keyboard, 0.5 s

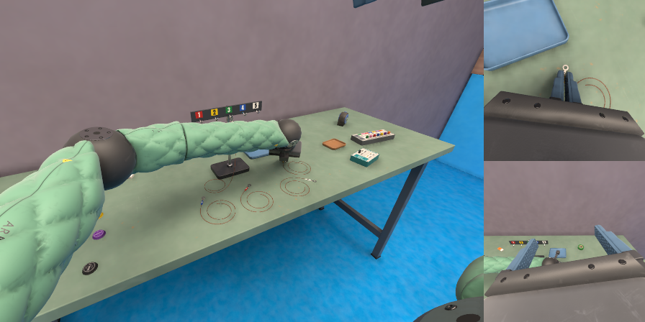R 274 -56 540, -39 21 90, 86 -26 44, 110. L 165 455 765, 12 80 59, 98 0 -19, 5. Camera 1320, 0 52 85, 100 0 0

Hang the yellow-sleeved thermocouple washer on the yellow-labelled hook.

L> d3 r38 s6 x5
